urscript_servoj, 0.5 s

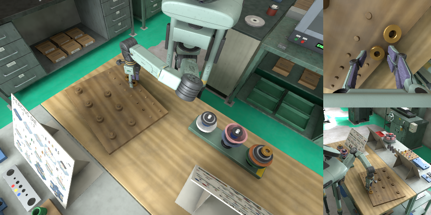R joints -21 109 71 131 63 91 -31, 435 -252 55, 0 0 -100, -99 -12 0, 56. Torso joints 582. Base. Camera 1059 138 835, -54 -17 -82, -37 93 5
servoj([-0.3654, 1.9066, 1.2388, 2.2917, 1.1012, 1.5856, -0.5344])
rq_move(136)
set_torso([0.582])
set_base([0.000, 0.000, 0.0000])

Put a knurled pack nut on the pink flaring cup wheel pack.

servoj([-0.3652, 1.8983, 1.2650, 2.3067, 1.1254, 1.5657, -0.5481])
rq_move(199)
